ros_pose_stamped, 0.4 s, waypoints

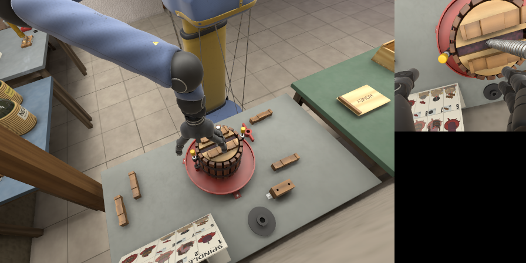R 667 -470 1010, 3 0 -100, 41 91 1, 151, tips 0 -88 177, 15 86 178, -15 86 178. Base. Camera 993 -584 1631, -54 18 -82, 47 87 -11
pose: {position: {x: 0.6675, y: -0.4701, z: 1.0099}, orientation: {x: 0.209, y: 0.978, z: 0.001, w: 0.015}}
gripper: {position: 0.1512}
thumb: {thumb_x: 0.0000, thumb_y: -0.0879, thumb_z: 0.1765}
index: {index_x: 0.0152, index_y: 0.0860, index_z: 0.1779}
middle: {middle_x: -0.0152, middle_y: 0.0857, middle_z: 0.1778}
base: {forward: 0.0000, left: 0.0000, turn_left: 0.000}

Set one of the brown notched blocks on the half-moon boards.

pose: {position: {x: 0.6179, y: -0.6062, z: 0.9638}, orientation: {x: 0.433, y: 0.898, z: -0.018, w: 0.076}}
gripper: {position: 0.1510}
thumb: {thumb_x: 0.0000, thumb_y: -0.0874, thumb_z: 0.1764}
index: {index_x: 0.0152, index_y: 0.0859, index_z: 0.1780}
middle: {middle_x: -0.0152, middle_y: 0.0852, middle_z: 0.1778}
